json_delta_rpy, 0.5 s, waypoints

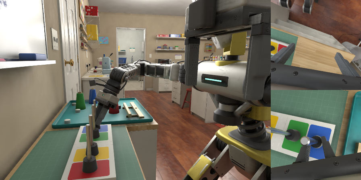R 482 -220 56, 49 16 -86, 32 -95 0, 31. L 340 253 269, 0 0 -100, 0 100 0, 110. Base. Camera 535 459 304, -30 -94 -18, -95 31 0

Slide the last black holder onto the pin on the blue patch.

{"right": {"position": {"x": 0.1, "y": 0.1, "z": -0.3}, "rotation": {"roll": 0.0, "pitch": -0.1, "yaw": 0.0}, "grip": 0.47}, "left": {"position": {"x": -0.1, "y": 0.1, "z": 0.0}}}
